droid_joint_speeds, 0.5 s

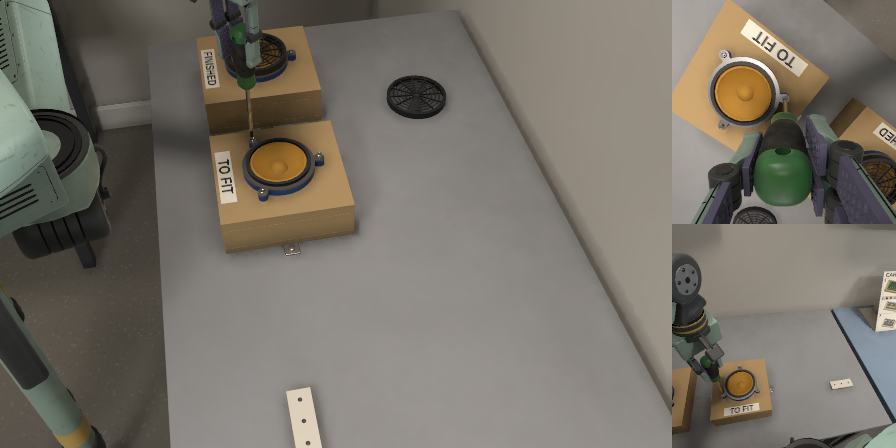R joints -74 116 51 114 48 111 115, 541 37 264, 0 0 -100, -15 99 0, 31. Torso joints 618. Base. Camera 124 -688 873, 40 50 -77, 78 -63 0

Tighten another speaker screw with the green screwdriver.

[-0.01, 0.02, 0.02, -0.01, -0.01, -0.02, -2.16, 0.85, 0.000, 0.000, 0.000, 0.000]
